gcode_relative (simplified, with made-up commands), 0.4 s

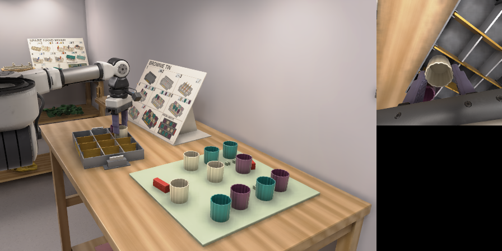R 637 432 64, 0 0 -100, -79 -61 0, 48. Base. Camera 218 -647 467, 53 79 -32, 84 -55 3

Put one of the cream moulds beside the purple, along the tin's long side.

G91 G1 X0.2 Y0.0 Z-12.9 A0.0 B0.0 C0.0 S59.4
